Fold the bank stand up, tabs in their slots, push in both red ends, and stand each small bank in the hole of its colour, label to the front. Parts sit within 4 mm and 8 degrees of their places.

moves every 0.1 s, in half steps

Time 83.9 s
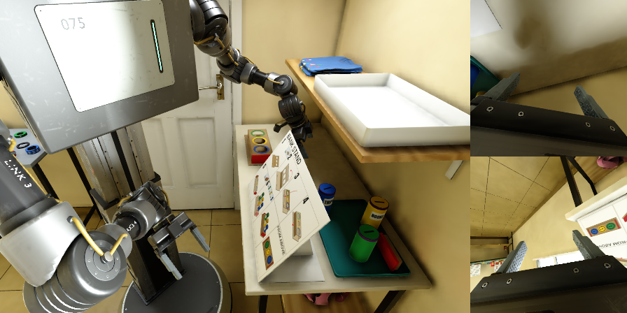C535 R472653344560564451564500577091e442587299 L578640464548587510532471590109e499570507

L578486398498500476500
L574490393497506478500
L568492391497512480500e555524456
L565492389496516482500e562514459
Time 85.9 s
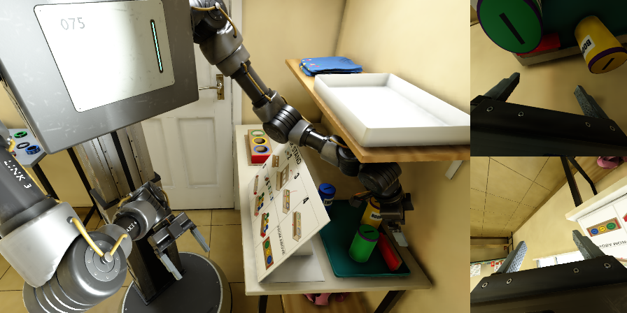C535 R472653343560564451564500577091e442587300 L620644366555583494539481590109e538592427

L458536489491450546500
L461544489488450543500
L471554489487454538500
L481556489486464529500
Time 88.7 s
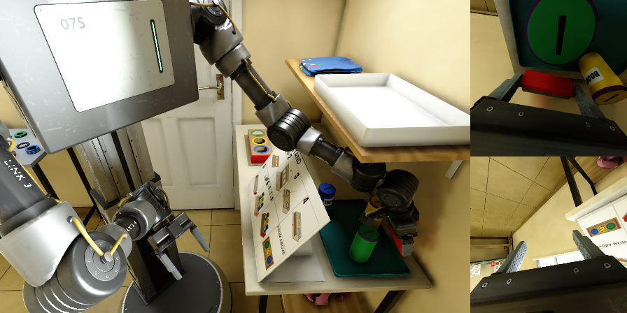C535 R472653343560564451564500577091e442587300 L620651365542590508506488599101e539588409

L537406525521510448500
L532418538516510452500
L521434555509510457500
L511446580501512461500
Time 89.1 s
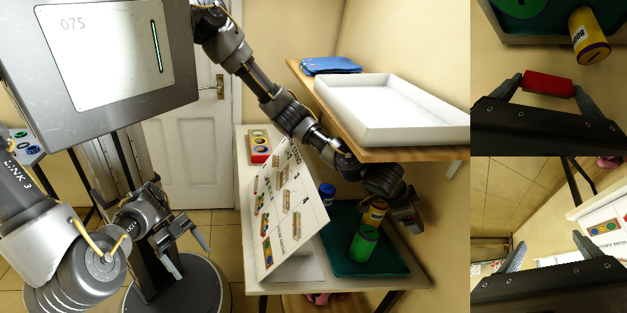C535 R472653343560564451564500577091e442587300 L625636373568572512507477597101e543587427

L500456597498514466500e513476651
L494466612494516471500
L488474618492516477500
L483482617490516483500
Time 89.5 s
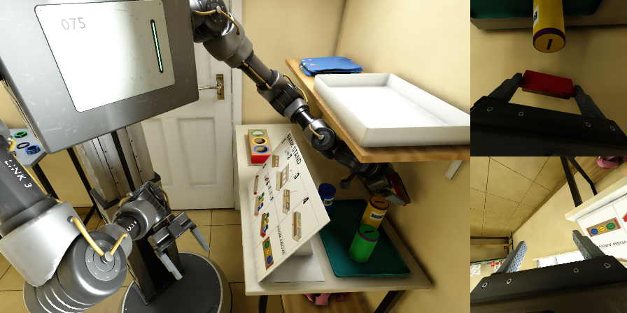C535 R472653344560564451564500577091e442587299 L623630394581559501513479597101e544582456

L481486617491516486500
L479492616491518488500
L477496615492518491500e479422619
L476500617493518492500e485410608
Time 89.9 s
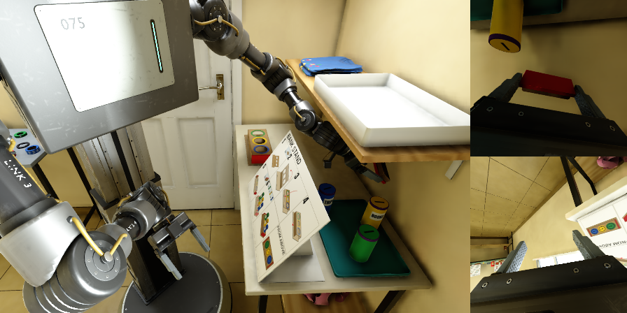C535 R472653343560564451564500577091e442587299 L619628417584553488524484596101e538571482

L473502614494518495500
L470506612494520498500
L468506611494520498500
L464510610496522499500
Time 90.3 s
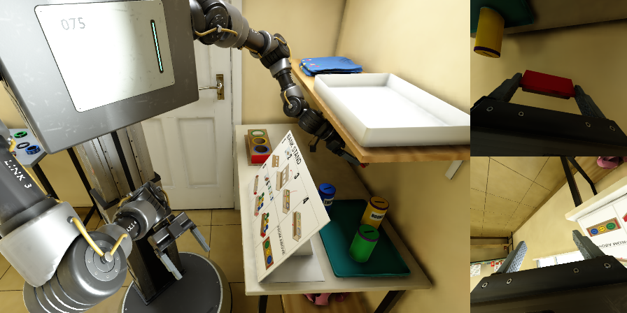C535 R472653343560564451564500577091e442587299 L613629439582551475536488593101e537552498

L459512609497522500500
L455518608500524503500
L452522609502524507500
L447526605504526508500
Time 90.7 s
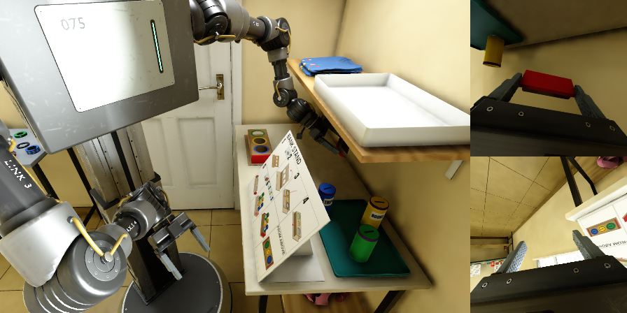C535 R472653343560564451564500577091e442587299 L604633460575553461551489585101e537539503

L441530603507528510500
L434536600511530513500
L431538593515530513500
L425544591519532514500
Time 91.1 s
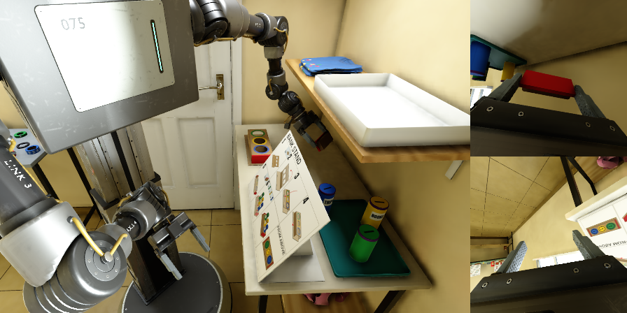C535 R472653343560564451564500577091e442587299 L591640479561563452568489572101e535536506

L421548591523534517500
L418546591526536519500
L418542591529536519500
L418536594530538517500
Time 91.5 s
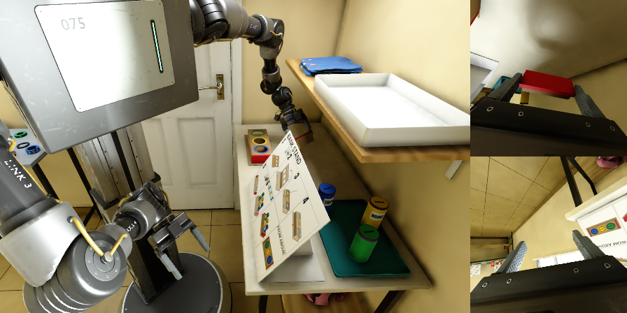C535 R472653344560564451564500577091e442587299 L575648497541577452585487551101e532537508

L418530598531538518500
L421518601532540521500
L423506605533540522500
L426496607537540525500
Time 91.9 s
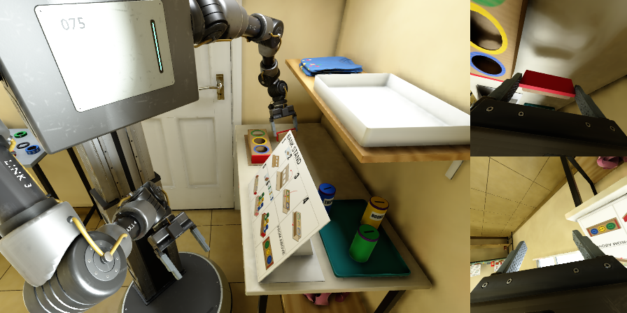C535 R472653344560564451564500577091e442587299 L559651517517591462597492524101e531536509

L431490603538536523500
L449494582530528517500
L464504558521520513500
L481508529
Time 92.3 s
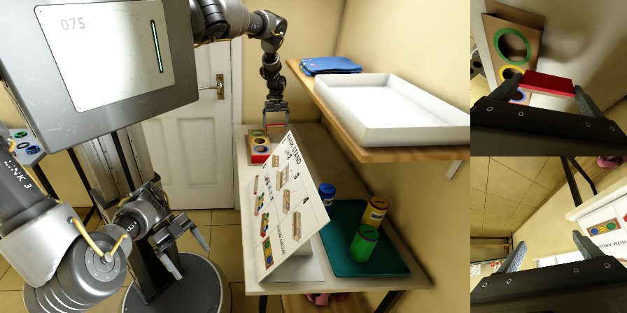C535 R472653343560564451564500577091e442587299 L550651532501597477600500505101e533533508

L493504510505504504500
L499500502
hold
hold
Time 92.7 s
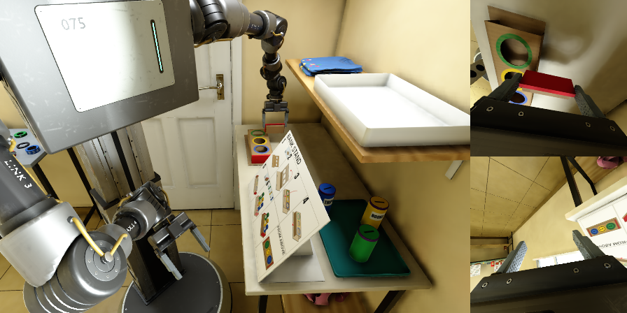C535 R472653343560564451564500577091e442587299 L550651532500598478600501504101e533533507

hold
hold
B496500500
B484500500
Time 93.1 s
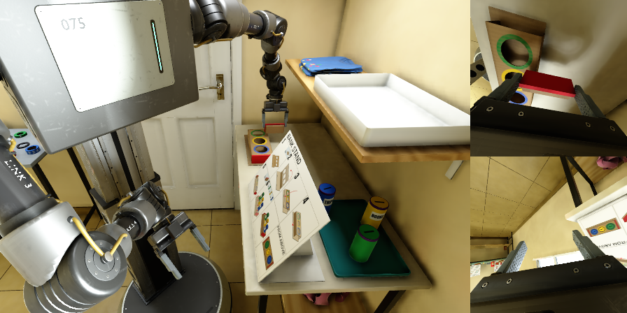C535 R471654344559564451564500577091e442587300 L549651533500598478600501505101e533533508

B468500500
B455500500
B449500500
B451500500
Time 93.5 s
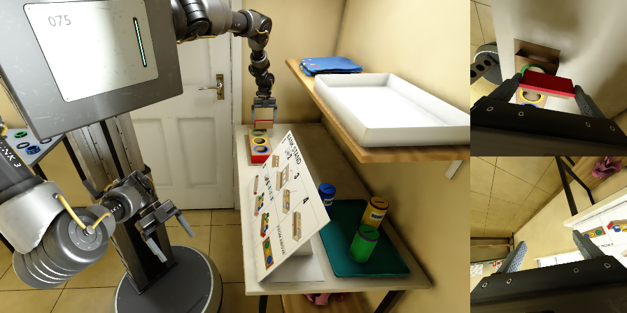C535 R459653356560564451564500577091e430587311 L537651545500598478600501505101e521533519

B460500499
B476500499
hold
hold
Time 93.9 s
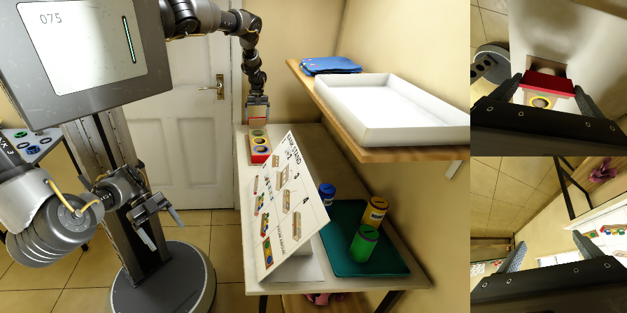C535 R450653364560563451564500577091e421587319 L528651553501598478600500505101e512534527

hold
hold
hold
hold
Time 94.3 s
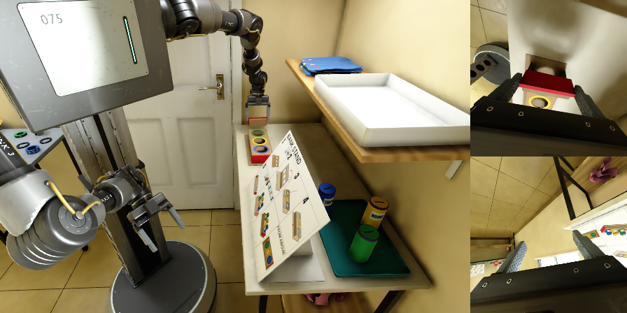C535 R451653363560564451564500577091e421587319 L529651552500598478600501505101e513533527

hold
hold
hold
hold
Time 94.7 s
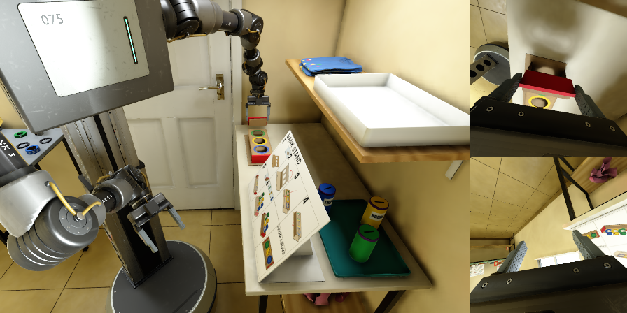C535 R451653363560564451564500577091e421587319 L529651552500598478600501505101e512533527

hold
L498528503
L498558503
L497578500
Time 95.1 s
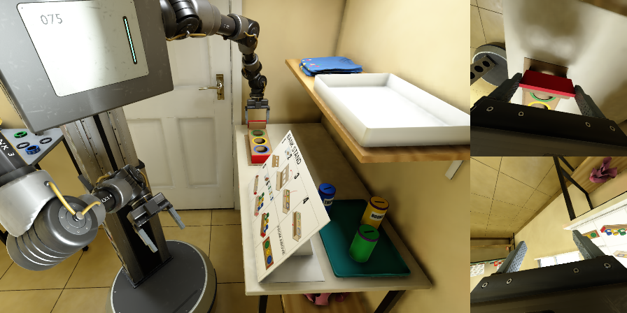C535 R451653363560564451564500577091e421587319 L529658553500598478600501505102e509539528

L497574500501500498500
L496552499
hold
L502502501
